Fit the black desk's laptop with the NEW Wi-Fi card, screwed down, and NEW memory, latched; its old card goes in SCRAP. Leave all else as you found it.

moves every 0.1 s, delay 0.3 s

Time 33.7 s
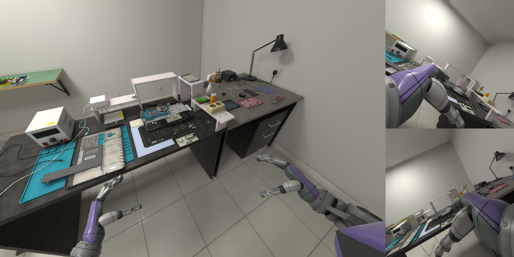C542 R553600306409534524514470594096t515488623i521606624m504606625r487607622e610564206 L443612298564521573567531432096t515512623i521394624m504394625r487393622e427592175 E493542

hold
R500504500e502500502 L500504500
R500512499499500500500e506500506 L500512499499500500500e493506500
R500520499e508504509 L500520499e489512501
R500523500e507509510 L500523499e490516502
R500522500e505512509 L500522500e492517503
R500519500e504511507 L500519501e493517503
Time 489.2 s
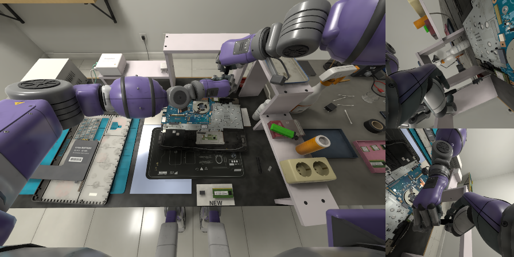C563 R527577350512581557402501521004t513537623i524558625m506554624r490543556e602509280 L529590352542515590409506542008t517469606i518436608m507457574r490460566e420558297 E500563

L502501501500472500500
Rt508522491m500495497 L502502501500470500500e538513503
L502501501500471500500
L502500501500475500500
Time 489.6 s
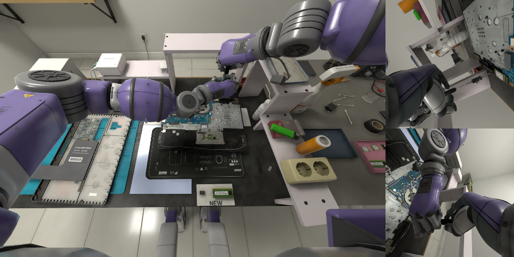C563 R527577350512581557402501521004t514537623i524558625m506554624r490543556e602509280 L528590353519515597402506518008t517469606i518436608m507457574r490460566e426556300 E500563

L501501500499482500500
L500500500499491499500
L500500500500497499500
Rt509523490i497485494
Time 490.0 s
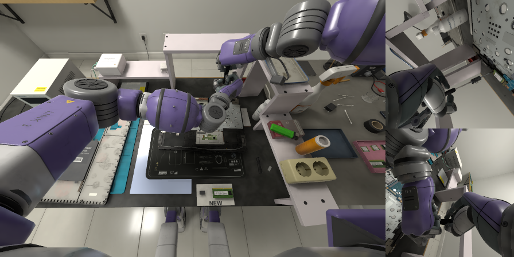C563 R527577350512581557402501521004t514537623i524558625m506554624r490543556e602509280 L527591353479515597403506478008t517469606i518436608m507457574r490460566e442562300 E500563

hold
hold
hold
L500500501
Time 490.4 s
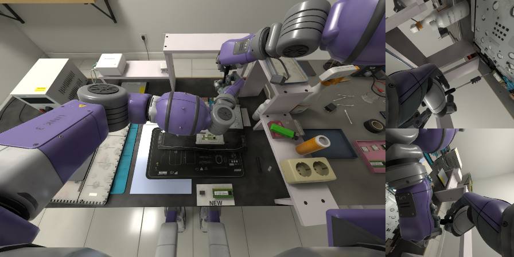C563 R527577350512581557402501521004t514537623i524558625m506554624r490543556e602509280 L527591353471516594405506469008t517469606i518436608m507457574r490460566e445564299 E500563

L501500502
hold
hold
L500500501
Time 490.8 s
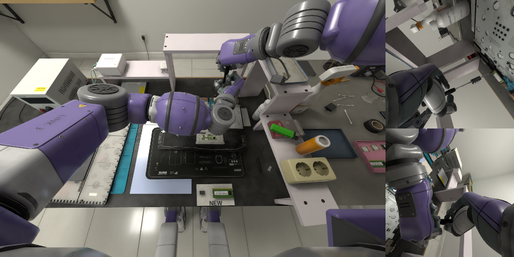C563 R527577350512581557402501521004t514537623i524558625m506554624r490543556e602509280 L527591353471516594405506469008t517469606i518436608m507457574r490460566e445564299 E500563

hold
Lt500499500i500502500
Lt500496500i501505500
hold
Rt510524489i497484493m500495498 Lt500496500i501505500
Li500505500
Lt500499500i500505500
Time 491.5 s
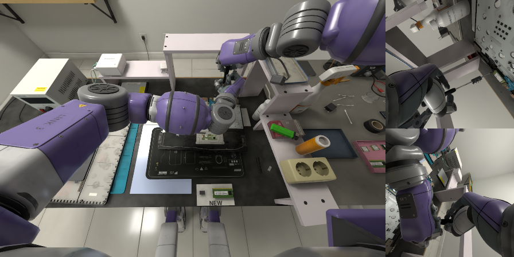C563 R527577350512581557402501521004t514537623i524558625m506554624r490543556e602509280 L527591353471516594405506470005t517468606i518438608m507457574r490460566e446564299 E500563

Lt500502500i500501500
Lt501492495i502509494m500499499r500500499
Lt503480487i505518486m500500497r500500497
Lt504473480i506524479m500500497
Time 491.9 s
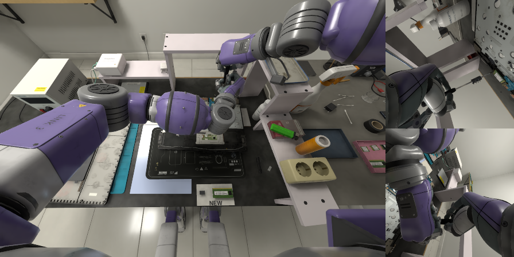C563 R527577350512581557402501521004t515537623i524559625m507554624r490543556e602509280 L527591353471516594405506470000t517465607i518444609m507457574r490460566e445564299 E500563

Lt504475482m500500497r500500497
Lt504474482i506525480m500500497r500500497
Lm500500497
Lm500500497r500499497
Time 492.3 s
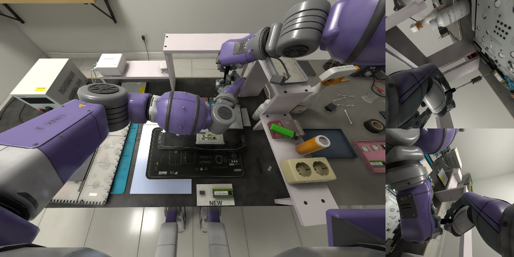C563 R527577350512581557402501520004t515537623i524559625m507554624r490543556e602509280 L527591353471516594405506469000t518463604i519446607m507457571r490460563e445564299 E500563

Li506525478m500500497r500499497
hold
L501502501m500500497r500499498
R501506500 L501504501
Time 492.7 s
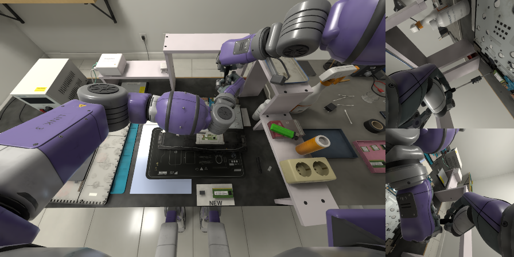C563 R527577350512581557402501521004t515537623i524558625m507554624r490543556e602509280 L527591353471516594405506470000t518462605i519445607m507457568r490459560e445564299 E500563

R501507500 L500505500
L500506500m500499499r500499499
R500507501499504500500 L500506501500504501500
R500507501499509500500 L500506501500509501500e488494503
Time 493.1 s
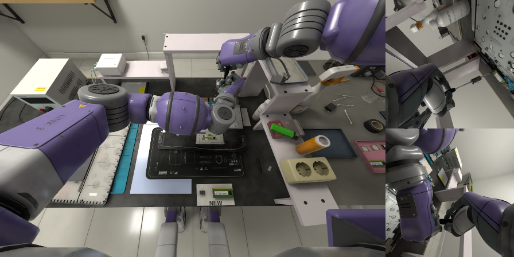C563 R527577351513581557402501521004t515537623i524558625m507554624r490543556e602509280 L527591353471515594405507470000t517462605i519445607m507457564r490458557e446564299 E500563

R499507501500515500500 L499505501499514501500e479490504
R499506501500519500500 L499505500499518501500e474487504
R499505501500521500500 L499504500500521500500e472487502
R499506502500522500500 L499504501500522500500e472487500
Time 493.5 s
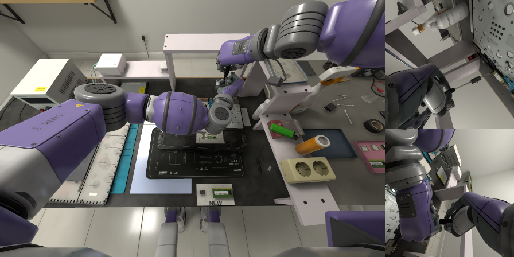C563 R527577351516581556404500526004t515537623i524558625m506554624r490543556e602511281 L527591353477515596403507476000t517462605i519445607m507456563r490457556e443563300 E500563

R498506502500522500500t511524490i496483494m499496499 L499505500500521501500
R499506501499521499500 L499505500500521501500
R500506501499518499500 L499505500499518501500
R500506502500513500500t512524490i497485494m500497499 L499505500499513501500
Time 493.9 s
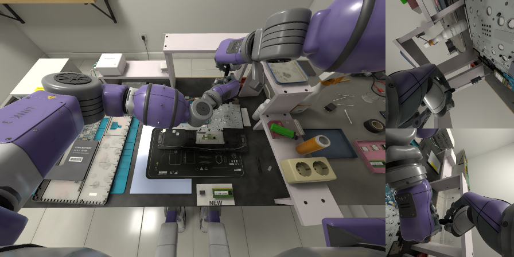C563 R527577351531581550415500553004t514537623i524558625m506554624r490543556e599515285 L528591354505514599400507504000t517462605i519445607m507456563r490457556e431557301 E500563

R501506501500508500500t512522491i498486494m500499499 L499506500499507501500
Rt511520492i498488495
R501506501t511519493m500500499 L500505500500501501500
Rt511520492m500499499 L500505500
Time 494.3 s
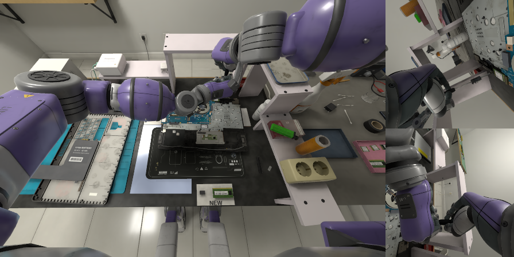C563 R527577351542581541431499573005t514536624i523557625m506553624r490543556e593516291 L529591353529514595404506529000t517462605i519445607m507456563r490457556e424556299 E500563

Rt512524490i498486495m500497499
Rt512525489i498485494m500496498
hold
hold
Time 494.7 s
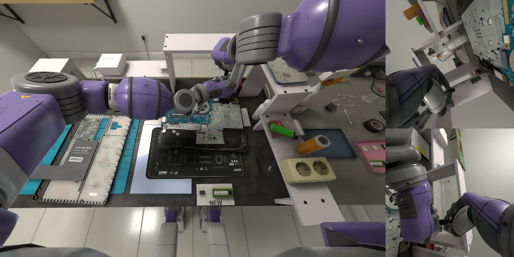C563 R527577350543581540433499574005t514536624i523558625m506554624r490543556e592517292 L528591353532514594405506531000t516462605i519445607m507456563r490457556e423556299 E500563

R501505501 L500504500
R501503501 L500503500
R501502500 L500501500
R501501500 L500500500
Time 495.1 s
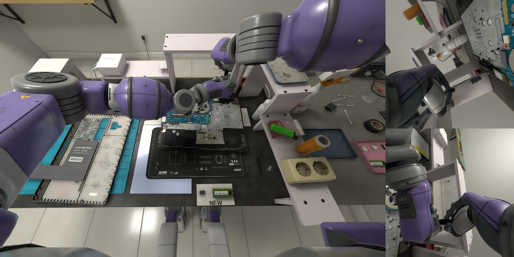C563 R527577351543581540433499574004t514536624i524557625m506554624r490543556e592517292 L528591353532514594405506531000t516462605i519445607m507456563r490457556e423556299 E500563

L500500500
R501500501t511525489i496484493m500497499 L500499500
L500498500
R500500501
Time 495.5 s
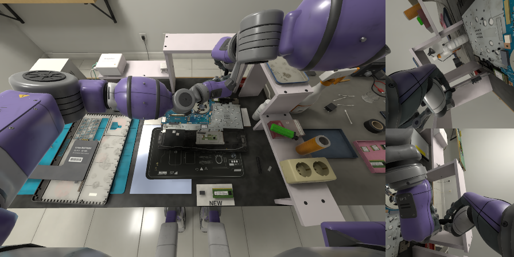C563 R527577350543581539433499574005t515536624i524558625m506554624r490543556e592516291 L528591353532515594405505531000t517462605i519445607m507456563r490457556e423555299 E500563

R500500500
hold
Rt508523490i497482493
hold
